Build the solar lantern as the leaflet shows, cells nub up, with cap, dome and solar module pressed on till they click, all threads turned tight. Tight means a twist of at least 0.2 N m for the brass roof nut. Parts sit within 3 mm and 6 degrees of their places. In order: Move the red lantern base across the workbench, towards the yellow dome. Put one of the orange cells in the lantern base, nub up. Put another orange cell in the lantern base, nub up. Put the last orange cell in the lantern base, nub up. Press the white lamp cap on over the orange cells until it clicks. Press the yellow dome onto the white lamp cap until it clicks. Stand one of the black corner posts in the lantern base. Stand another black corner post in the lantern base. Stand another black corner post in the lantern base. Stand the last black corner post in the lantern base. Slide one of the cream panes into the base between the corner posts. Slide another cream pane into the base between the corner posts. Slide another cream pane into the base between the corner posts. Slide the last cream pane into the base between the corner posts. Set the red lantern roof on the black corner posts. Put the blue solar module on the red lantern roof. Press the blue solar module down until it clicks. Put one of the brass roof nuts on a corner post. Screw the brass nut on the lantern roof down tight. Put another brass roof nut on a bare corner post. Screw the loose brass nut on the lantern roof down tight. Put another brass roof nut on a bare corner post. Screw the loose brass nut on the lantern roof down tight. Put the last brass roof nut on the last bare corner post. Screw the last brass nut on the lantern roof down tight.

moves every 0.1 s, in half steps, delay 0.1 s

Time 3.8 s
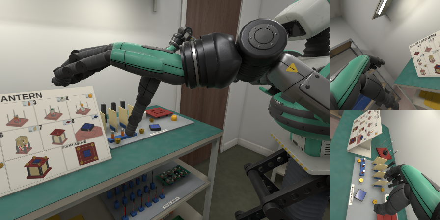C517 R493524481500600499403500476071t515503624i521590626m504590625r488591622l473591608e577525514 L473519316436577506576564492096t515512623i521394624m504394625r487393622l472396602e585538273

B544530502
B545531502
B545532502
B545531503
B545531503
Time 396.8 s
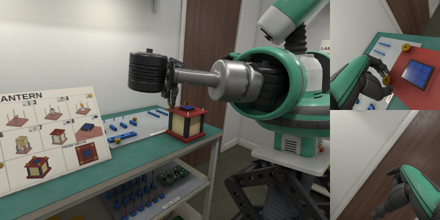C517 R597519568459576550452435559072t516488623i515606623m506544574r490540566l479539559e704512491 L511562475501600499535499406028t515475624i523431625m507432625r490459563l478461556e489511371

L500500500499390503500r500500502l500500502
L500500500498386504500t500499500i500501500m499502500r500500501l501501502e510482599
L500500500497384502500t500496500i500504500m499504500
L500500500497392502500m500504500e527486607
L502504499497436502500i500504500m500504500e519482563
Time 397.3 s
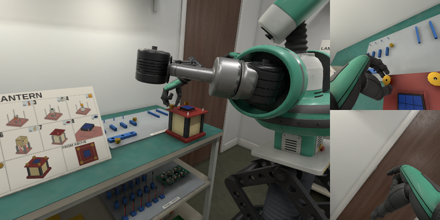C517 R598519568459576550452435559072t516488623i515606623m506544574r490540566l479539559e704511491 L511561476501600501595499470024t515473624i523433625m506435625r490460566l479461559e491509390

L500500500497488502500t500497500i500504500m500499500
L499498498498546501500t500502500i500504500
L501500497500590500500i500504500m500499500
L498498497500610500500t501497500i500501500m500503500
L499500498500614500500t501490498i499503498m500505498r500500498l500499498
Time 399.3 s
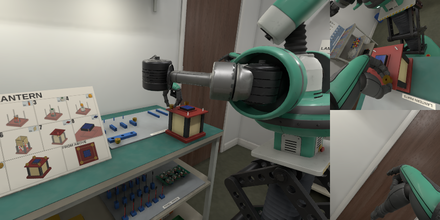C517 R597519568459576550452435559072t516488623i515606623m506544574r490540566l479539559e704511491 L511562475500600500403500526019t516471624i524437625m506437625r490459557l478459551e494516401

L500498500498450501500t499501500i500498500r500501501e484494458
L500498500498408501500t499501500i500498500m500498500
L499498498500388500500t500502499i500498499m500497500
L501498497500384500500i500498499m500497500e480492391
L501498497499384498500i500498500m500497500
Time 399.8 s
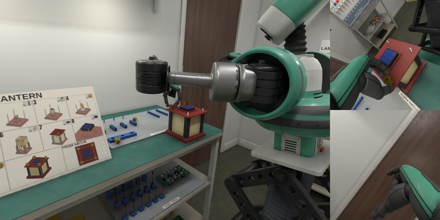C517 R597519568459576550452435559072t516488623i515606623m506544574r490540566l479539559e704511491 L511562476499600499411499454025t516474624i524434625m506433625r490460558l478460552e490515384

L502498499501386497500t499501500r500500502l500500502
L502500499502394499500i500499501r500500504l500500503e500482430
L502500499502404499500r500501504l500501503
L502500499500408500500i500499500r500500502l501502503
L502500499500408500500r500500502l501502503
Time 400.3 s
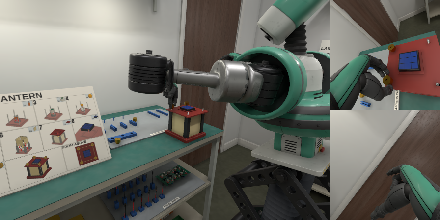C517 R597519568459576550452435559072t516488623i515606623m506544574r490540566l479539559e704512491 L511562475500600499484499401028t515475624i524432626m506432625r491460562l478461556e490511369

L500500500500408500500r500500502
L500500500498402501500
L500500500498394501500r500500502l500500501
L501500502499388503500
L501500502498386504500t500499501i500503500m500503500r499500502l500499502
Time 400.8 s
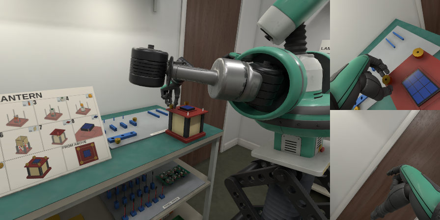C517 R597519568459576550452435559072t516488623i515606623m506544574r490540566l479539559e704512491 L511562475501600500560499420029t515475624i524431625m506431625r491460565l479462558e490509374

L498500501497384502500t500497501i500505500m500505500
L500500500497392502500t500496500i500505500m500505500e525494604
L502498499497434502500t500494500i500505500m500506500
L502498499497486502500t499495500i500505500m500501500
L501500497498546501500t500499500i499501500m500502499
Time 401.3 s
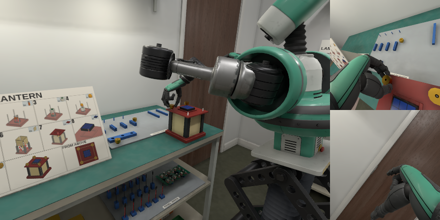C517 R597519568459576550452435559072t516488623i515606623m506544574r490540566l479539559e704511491 L511562476500600500599500488021t515472625i524437626m506435626r490460566l479461560e493507397

L499500498500590500500t500494498i499503499m500505498r500499499l500500499
L499500498502610499500t501489496i499505498m500508497r500500497l501500497e480504396
L499498498502614499500t501485496i499507498m500508497
L501496497503614501500t501485496r500500497l501499497
L500498500503612501500t500485496i499507498m499508497r500500497l501500497
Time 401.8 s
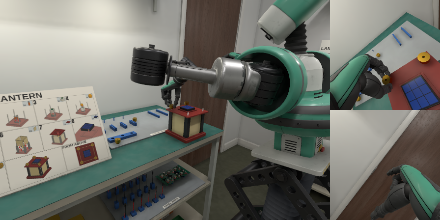C517 R597519568459576550452435559072t516488623i515606623m506544574r490540566l479539559e704511491 L511562475500600499549499413018t516470624i524437626m507437626r490460563l479461557e490509374

L500496500503606501500l501500498
L500496500503600498500r500500497l500500498e501510478
L498496501503596498500
L498496501502594499500r500499497l500500498
L498496501502596499500
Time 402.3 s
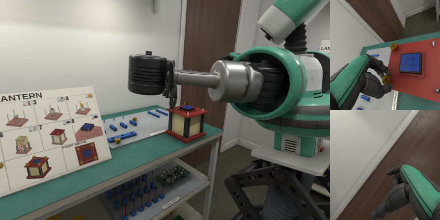C517 R597519568459576550452435559072t516488623i515606623m506544574r490540566l479539559e704511491 L511562475499600499462499408018t516470624i524438625m506437626r490460559l479460554e489513370

L498496501502604499500r500499498l500499498
L498496501502612499500e503512584
L501496502502616499500
L501496502500616500500t498486495i498508497r500499499l500499499
L501496502500616500500e527500612
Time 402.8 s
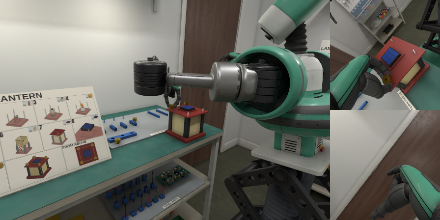C517 R597519568459576550452435559072t516488623i515606623m506544574r490540566l479539559e704511491 L511562475499600501402499481018t517470624i524437626m506437626r490459557l478459552e491517391

L501496502499606498500
L501496502499566498500t498486496i499508498r500499499
hold
L503494501
hold
